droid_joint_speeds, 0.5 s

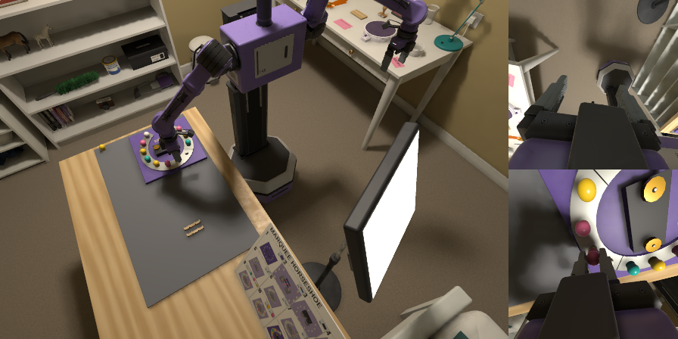R joints 132 13 -65 128 81 -48 -5, 191 -545 71, 0 0 -100, -97 23 0, 24. L joints 160 -16 -37 105 49 -82 -18, 438 391 306, 0 0 -100, 0 -100 0, 94. Torso joints 735. Base. Camera 1023 -631 1060, -49 28 -83, 53 85 -3

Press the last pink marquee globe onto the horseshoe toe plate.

[-0.01, 0.03, 0.03, -0.01, 0.02, 0.04, -0.03, 0.99, 0.00, 0.00, 0.00, 0.00, 0.00, 0.00, 0.00, 0.00, 0.000, 0.000, 0.000, 0.000]
